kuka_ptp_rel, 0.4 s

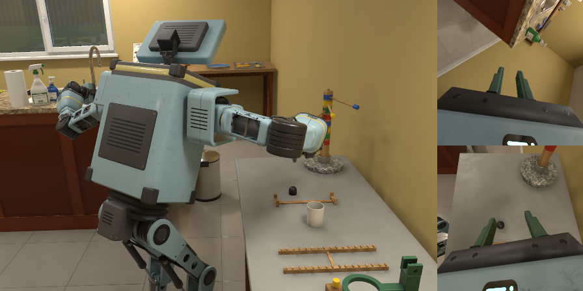R joints 107 115 -98 132 -81 37 -41, 356 -429 168, 57 36 -74, 69 -70 19, 60. L joints -3 56 69 79 96 -64 66, 363 782 265, 92 5 -38, 33 38 86, 27. Torso joints 427. Base. Camera -937 -1012 732, 74 57 -34, 60 -80 -3

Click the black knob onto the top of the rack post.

R: PTP_REL {A1 -0.48, A2 -0.52, A3 -15.68, A4 -3.34, A5 5.48, A6 -9.22, A7 -8.26}
L: PTP_REL {A1 0.00, A2 -0.04, A3 -0.02, A4 -0.04, A5 0.01, A6 -0.01, A7 -0.07}
